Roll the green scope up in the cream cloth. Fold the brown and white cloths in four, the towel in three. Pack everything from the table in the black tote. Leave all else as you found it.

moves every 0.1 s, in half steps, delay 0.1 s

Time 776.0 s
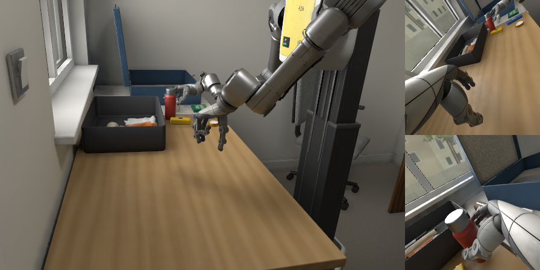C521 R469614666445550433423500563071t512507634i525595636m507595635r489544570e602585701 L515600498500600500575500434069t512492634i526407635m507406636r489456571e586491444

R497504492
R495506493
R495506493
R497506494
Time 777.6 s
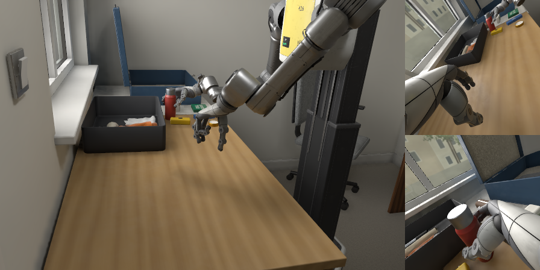C521 R467617663445550433423500563063t512511634i525592636m507590635r489543571e600587697 L515600498500600500575500434069t512492634i526407635m507406636r489456571e586491444

R502500500500500498500t501504500i500496500m500495500
Ri500495500m500495500
Rt501504500i500495500m500497500
R502498502t500509499m500495499r500500499
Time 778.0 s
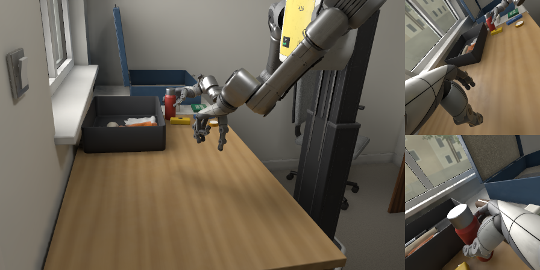C521 R467617663445550433423500563054t513515634i525586636m507585636r489544571e600587698 L515600498500600500575500434069t512492634i526407635m507406636r489456571e586491444

Rt501521496i499492498m500490497r500500497
Rt502526494i499490498m500487496r500500497
Rt501519497i499494499m500490498r500500497
Rt501515498i500493500r500500497
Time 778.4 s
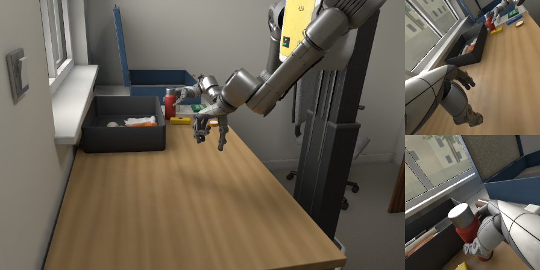C521 R467617663445550433423500563048t513519634i525582635m507584635r489544568e600587698 L515600498500600500575500434069t512492634i526407635m507406636r489456571e586491444

Rt500511499i500496500m500492499r500500497
Rt500508499i500497500m500493499r500500497
Rt500506499i500499499m500495499r500501497
Rt500508499i500498500m499494499
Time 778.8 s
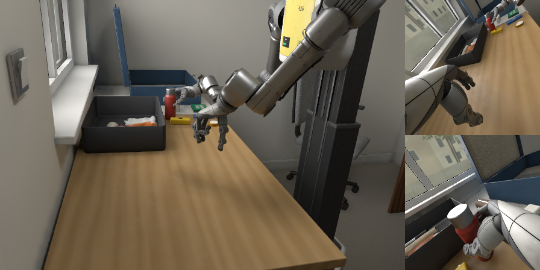C521 R467617663445550433423500563050t513517634i526582635m507584635r489544564e600587698 L515600498500600500575500434069t512492634i526407635m507406636r489456571e586491444

Rt501520497i499492499m499488498
Rt503533492i499486498m499482495
Rt503538489i498484497m500480494r500501499
Rt503539489i498483497m500479494r500501498
Rt503538489
Rt503538488i499483496
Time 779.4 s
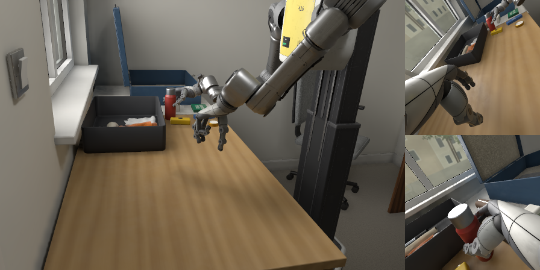C521 R467617663445550433423500563047t513519634i525581635m507583635r489546561e600587698 L515600498500600500575500434069t512492634i526407635m507406636r489456571e586491444

Rt503538488i499484496r499501499
Rt503538488
Rt503538488
Rt503538488m499478493
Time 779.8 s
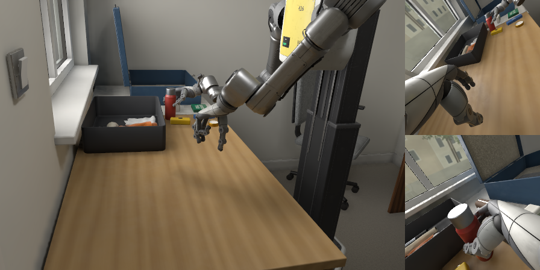C521 R467617663445550433423500563047t513519634i526581635m507583635r488547560e600587698 L515600498500600500575500434069t512492634i526407635m507406636r489456571e586491444

R502496500t503538488
R504484500t503538488
R506470503t503538488
R506454503t503538488
R506444503502500500500t503538488e492476535
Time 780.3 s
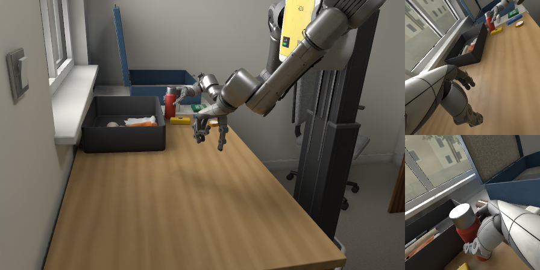C521 R467614663445550433423500563047t513519634i526580635m507583635r488547560e600586699 L515600498500600500575500434069t512492634i526407635m507406636r489456571e586491444

R504436500502498500500t503538488
R502434500502496500500t503538488
R502434502502494498500t503538488
R500434502504492496500t503538488
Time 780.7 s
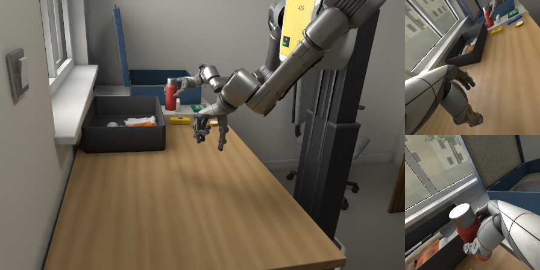C521 R467603663446551433422500563047t513519634i526580635m507583635r488547560e598581707 L515600498500600500575500434069t512492634i526407635m507406636r489456571e586491444

R500434502506488497500t503538488
R498434502506486497500t503538488
R496436502509482495500t503538488e450416579
R492440501511476495500t503538488e441398583
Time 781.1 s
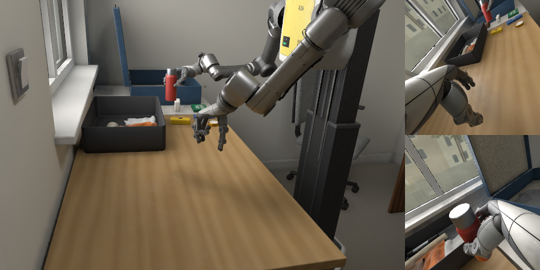C521 R467590664452555431418500557047t513519634i526580635m507583635r488547560e593570720 L515600498500600500575500434069t512492634i526407635m507406636r489456571e586491444

R490452501513472493500t503538488e438388576
R488466501515470493500t503538488e436386562
R486476501517470494500t503538488e433386550
R484476498517470496500t503538488e430384539
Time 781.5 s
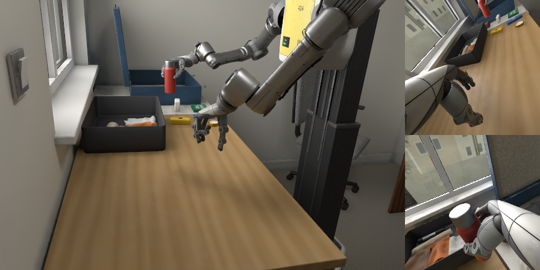C521 R465581663468563429409499540047t513519634i526580635m507583635r488547560e581549735 L515600498500600500575500434069t512492634i526407635m507406636r489456571e586491444

R482478498517470496500t503538488
R482482498517470496500t503538488
R480484498518470498500t503538488
R480484496518470498500t503538488
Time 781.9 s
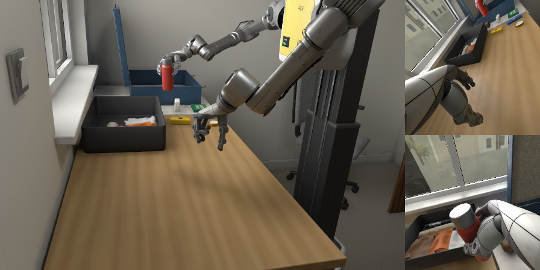C521 R462578663486572432402499520047t513519634i526580635m507583635r488547560e567526741 L515600498500600500575500434069t512492634i526407635m507406636r489456571e586491444

R480486494518470498500t503538488
R480486496518470498500t503538489
R480488496520470500500t503538489
R480488496520472502500t503538488
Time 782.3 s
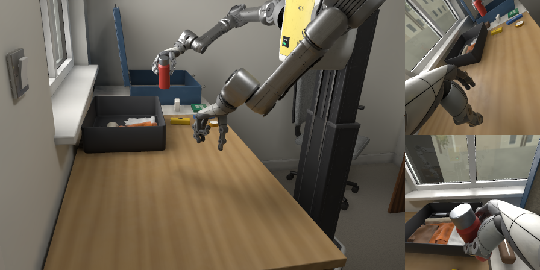C521 R458577662501580440400500498047t513519634i526580635m507583635r488547560e553507739 L515600498500600499575500434069t512492634i526407635m507406636r489456571e586491444

R483490490520472502500t503538488
R483492490520472502500t503538488
R485494488520470500500t503538488
R485496488520470500500t503538488
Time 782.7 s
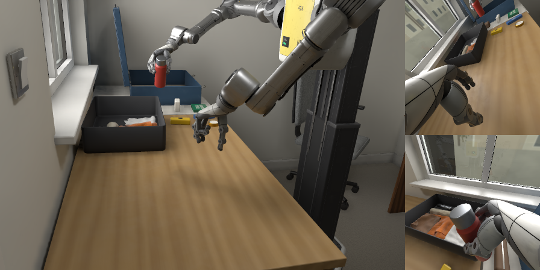C521 R454577661511587453402500478047t513519634i526580635m507583635r488547560e543498734 L515600498500600499575500434069t512492634i526407635m507406636r489456571e586491444

R483496486522470502500t503538488
R483496488522472502500t503538489
R485496488520472502500t503538489
R485496488520472502500t503538489
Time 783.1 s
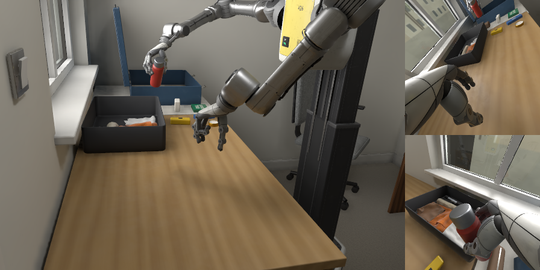C521 R451577660519593469409504458047t513519634i526580635m507583635r488547560e535499730 L515600498500600499575500434069t512492634i526407635m507406636r489456571e586491444

R485500486520470504500t503538488
R485500486520472504500t503538488
R485500488520472504500t503538489
R487502489520472506500t503538489e461506468
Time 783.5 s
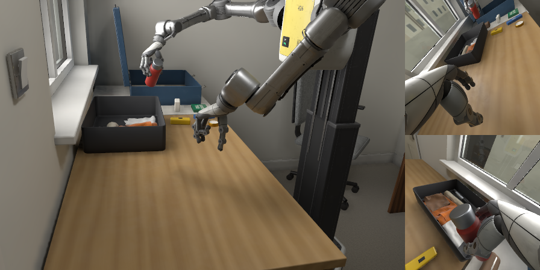C521 R447578658521597486420510441047t513519634i526580635m507583635r488547560e529501725 L515600498500600500575500434069t512492634i526407635m507406636r489456571e587491444

R485502486517470508500t503538489
R487502489517472508500t503538489
R487504489517472510500t503538489
R487504489515472512500t503538489
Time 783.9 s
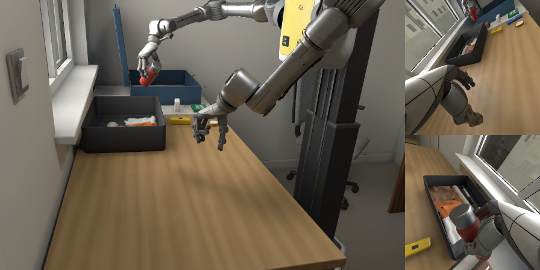C521 R444580656519598503433515428047t513519634i526580635m507583635r488547560e522503719 L515600498500600500575500434069t512492634i526407635m507406636r489456571e587491444

R489504489513470513500t503538489
R489506489513470515500t503538489
R489506491513472515500t503538489
R489508491511472515500t503538489
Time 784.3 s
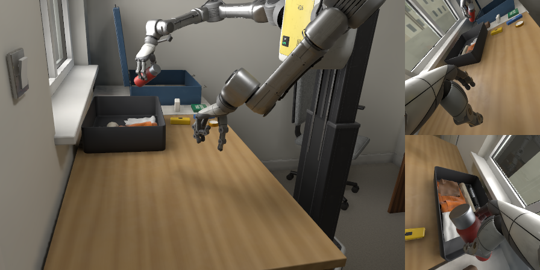C521 R440582654507598516448517416047t513519634i526580635m507583635r488547560e519505716 L515600498500600500575500434069t512492634i526407635m507406636r489456571e587491444

R491508491511470515500t503538489
R491510493511470515500t503538489
R491512493510472517500t503538489
R493514491510472517500t503538489
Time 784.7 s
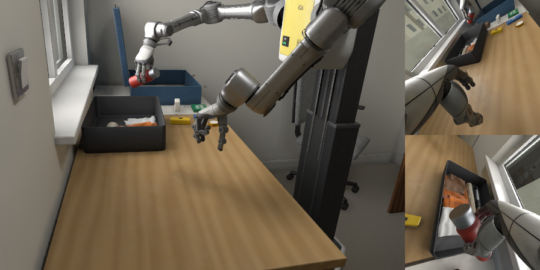C521 R437584653493597524465520409047t513519634i526580635m507583635r488547560e517507714 L515600498500600500575500434069t512492634i526407635m507406636r489456571e587491444

R493514491511470515500t503538489
R493514493511470515500t503538489
R492516495511470515500t503538489
R495516493511470515500t503538489i497484497
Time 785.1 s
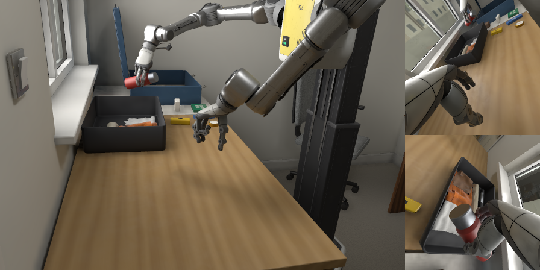C521 R434588652477593527482524405047t513519634i526580635m507583635r488547560e516509712 L515600498500600500575500434069t512492634i526407635m507406636r489456571e587491444

R493516493511472515500t503538489e489508487
R492518495511472515500t503538489
R494518495509470515500t503538488
R496518496509470515500t503538488
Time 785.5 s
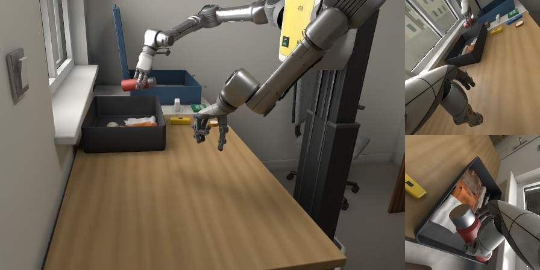C521 R431592651461588528499530405047t513519634i525581635m507583635r488547560e515511710 L515600498500600500575500434069t512492634i526407635m507406636r489456571e587491444

R496516498507474515500t503538488
R496514498507478513500t503538489
R498510498505484509500t503538489
R500506498503488506500t503538489
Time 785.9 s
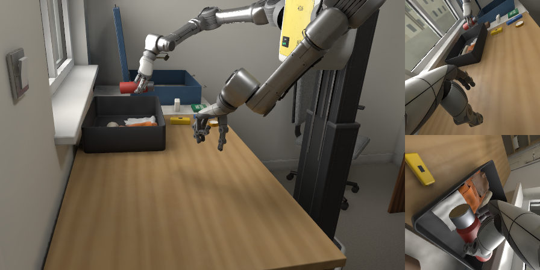C521 R429596650448582524514536408047t513519634i525581635m507583635r488547560e515514710 L515600498500600500575500434069t512492634i526407635m507406636r489456571e587491444

Rt503538489
Rt503538489
Rt503538489
Rt503538489
Rt503538489
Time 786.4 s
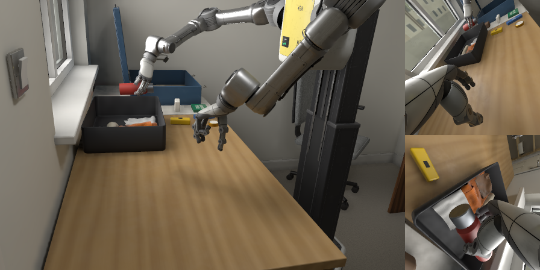C521 R428597650445580522518537409047t513519634i525581635m507583635r488547560e515515710 L515600498500600500575500434069t512492634i526407635m507406636r489456571e587491444

Rt503538489
R502500500t503538489
R502508502t503538489
R502516502t503538489
R504522504t503538489
R502526504t503538489
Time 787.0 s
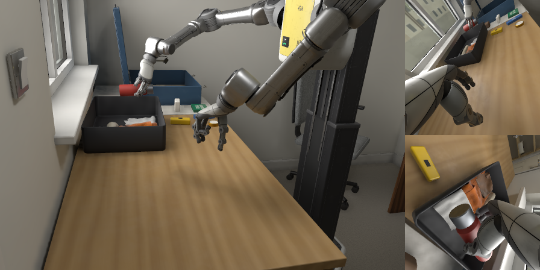C521 R428600650445580522518537409047t513519634i525581635m507583635r488547560e515516709 L515600498500600500575500434069t512492634i526407635m507406636r489456571e587491444

R502530504500498502500t503538489
R502530502t503538489
R504532504t503538489
R502530502t503538489
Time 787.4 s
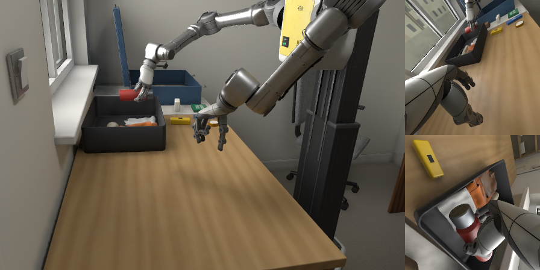C521 R428607651444580522519537409047t513519634i525581635m507583635r488547560e514520708 L515600498500600500575500434069t512492634i526407635m507406636r489456571e587491444

R504530502t503538489
R504530502t502538489
R504532502t502538489
R502528500t502538489
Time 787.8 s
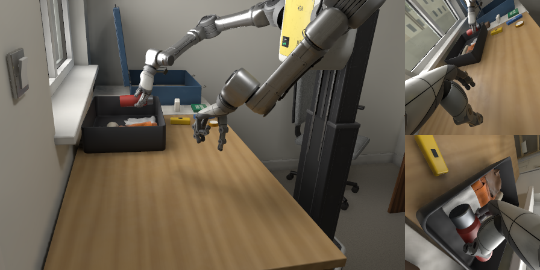C521 R428614652444580522519538409047t513519634i525581635m507583635r488547560e514524706 L515600498500600500575500434069t512492634i526407635m507406636r489456571e587491444

R502524502t502538489
R504518500t502538489
R504514500t502538489
R504506500t502538489
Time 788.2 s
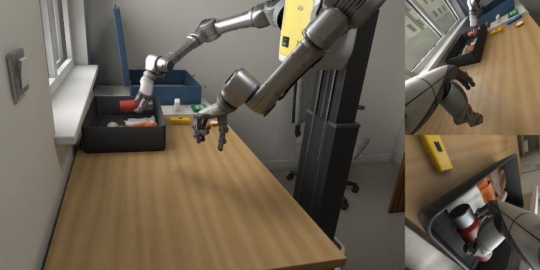C521 R428620652444580522519537409047t513519634i525581635m507583635r488547560e514528704 L515600498500600500575500434069t512492634i526407635m507406636r489456571e587491444

Rt502538489
Rt502538489
Rt502538489
Rt502538489
Rt502538489
Rt502538489
R502494500t502538489
Rt502538489
Rt502538489
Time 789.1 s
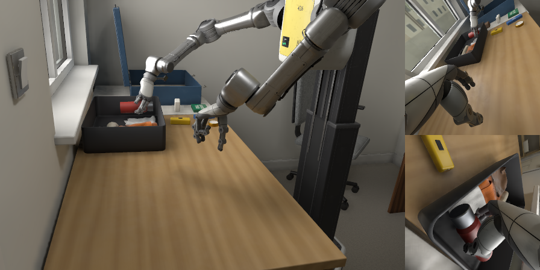C521 R427621652444580522519538409047t513519634i525581635m507583635r488547560e514529704 L515600498500600500575500434069t512492634i526407635m507406636r489456571e587491444

Rt502538489
Rt502538489
Rt502538489
R504498500t502538489
R504500500t502538489
R504502500t502538489
R504504498t502538489
R504506498t502538489e491500489
